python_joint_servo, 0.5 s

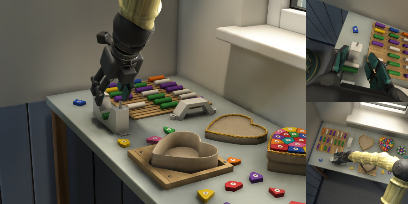R joints 127 29 26 113 -25 -9 128, 728 -88 878, 24 53 -82, 92 -39 2, 58. Torso joints 615. Camera -123 -899 1295, 73 58 -35, 63 -78 1
arm.servo_j([2.218, 0.511, 0.458, 1.975, -0.445, -0.164, 2.230])
arm.gripper.move(0.058)
torso.move(0.615)

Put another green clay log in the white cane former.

arm.servo_j([2.102, 0.556, 0.563, 1.698, -0.418, -0.385, 2.128])
torso.move(0.616)
